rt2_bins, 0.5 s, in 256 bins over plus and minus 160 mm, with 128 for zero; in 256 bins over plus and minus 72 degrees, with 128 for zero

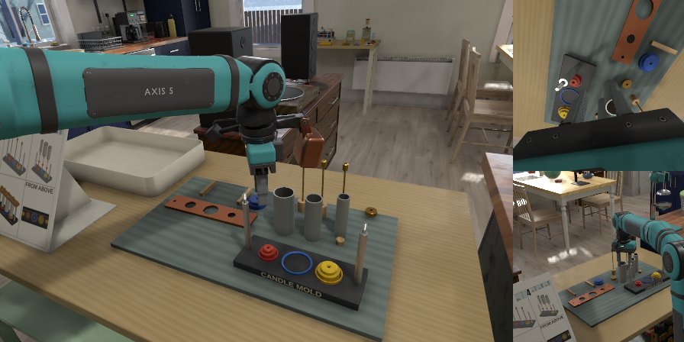R 638 -298 138, 0 0 -100, 89 45 0, 41. Camera 120 -495 489, 82 32 -48, 34 -94 -5

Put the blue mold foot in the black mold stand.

0 200 163 123 128 128 132 125
